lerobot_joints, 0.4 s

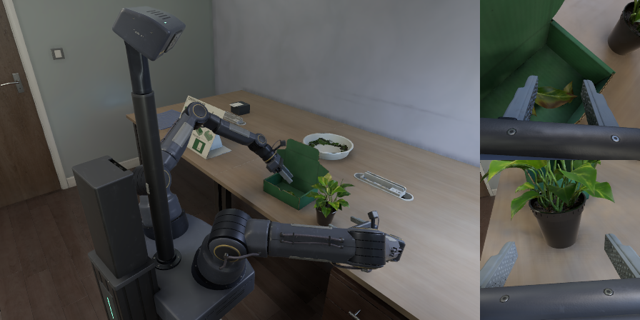R joints 54 71 38 63 21 66 59, 584 -282 65, 33 91 -26, 94 -34 0, 100. L joints 11 61 24 72 4 31 118, 658 31 108, 31 -65 -69, -82 -55 15, 49. Torso joints 482. Base. Camera -381 -672 848, 63 62 -46, 70 -71 0
{"right_j1.pos": 53.8, "right_j2.pos": 71.2, "right_j3.pos": 38.4, "right_j4.pos": 63.2, "right_j5.pos": 20.5, "right_j6.pos": 66.1, "right_j7.pos": 59.2, "right_grip.pos": 91, "left_j1.pos": 11.4, "left_j2.pos": 61.2, "left_j3.pos": 23.9, "left_j4.pos": 71.6, "left_j5.pos": 4.1, "left_j6.pos": 31.2, "left_j7.pos": 117.6, "left_grip.pos": 45, "t1.pos": 482.3, "forward.pos": 0.0, "left.pos": 0.0, "turn_left.pos": 0.0}

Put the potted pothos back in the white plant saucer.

{"right_j1.pos": 53.7, "right_j2.pos": 71.2, "right_j3.pos": 38.4, "right_j4.pos": 63.1, "right_j5.pos": 20.5, "right_j6.pos": 66.0, "right_j7.pos": 59.2, "right_grip.pos": 91, "left_j1.pos": 11.0, "left_j2.pos": 58.8, "left_j3.pos": 31.6, "left_j4.pos": 99.9, "left_j5.pos": 8.9, "left_j6.pos": -12.9, "left_j7.pos": 117.7, "left_grip.pos": 96, "t1.pos": 482.2, "forward.pos": 0.0, "left.pos": -0.1, "turn_left.pos": 0.0}
